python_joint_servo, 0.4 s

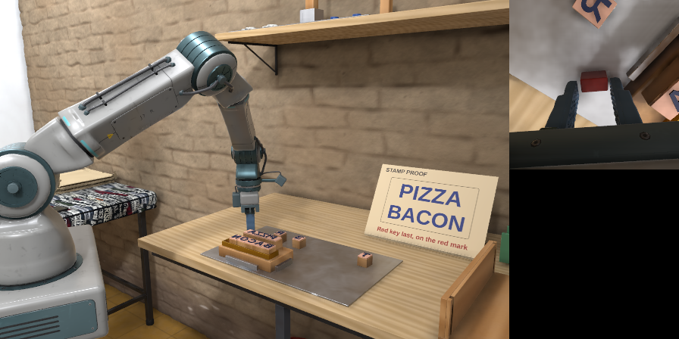R joints 4 56 41 94 -49 49 -100, 567 219 29, 1 -2 -100, -36 -93 2, 34. Torso joints 549. Base. Camera 143 -803 433, 39 90 -20, 92 -40 -2
arm.servo_j([0.065, 0.984, 0.717, 1.642, -0.850, 0.857, -1.745])
arm.gripper.move(0.034)
torso.move(0.549)
base.move(0.000, 0.000, 0.000)

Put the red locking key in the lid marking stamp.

arm.gripper.move(0.000)
